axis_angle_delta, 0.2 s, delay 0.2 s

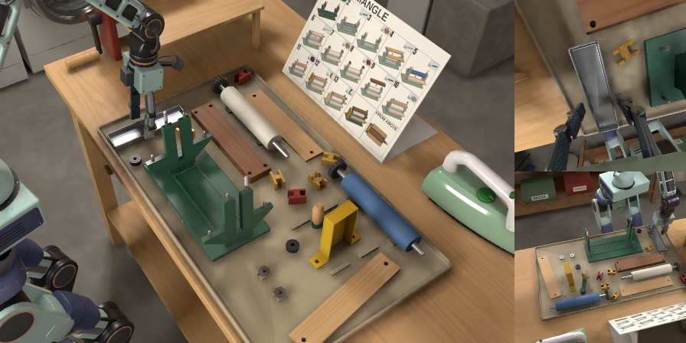R 438 7 49, -17 4 -99, -23 -97 0, 70. Base. Camera -158 -966 1112, 48 46 -75, 70 -72 0

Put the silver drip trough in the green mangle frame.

position: -0.2 0.1 -1.1; rotation: -0.52 0.73 0.45 0.1
